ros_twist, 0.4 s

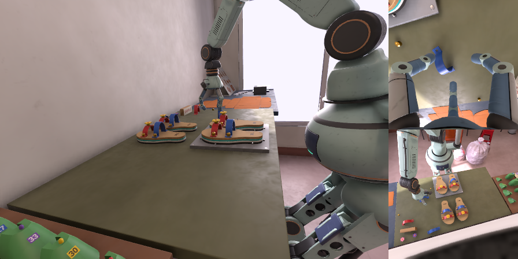R 433 -243 68, 0 0 -100, 72 -69 0, 79, tips 0 -48 147, 41 24 146, -41 24 147. Base. Camera 199 699 254, 33 -90 -29, -94 -32 -8

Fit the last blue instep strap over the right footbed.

twist: {linear: {x: -0.005, y: -0.003, z: 0.001}, angular: {x: 0.00, y: 0.00, z: 0.09}}
gripper: {position: 0.056}
thumb: {thumb_x: 0.000, thumb_y: 0.030, thumb_z: 0.000}
index: {index_x: -0.025, index_y: -0.015, index_z: 0.000}
middle: {middle_x: 0.025, middle_y: -0.015, middle_z: 0.000}
cmd_vel: {linear: {x: 0.000, y: 0.000}, angular: {z: 0.000}}
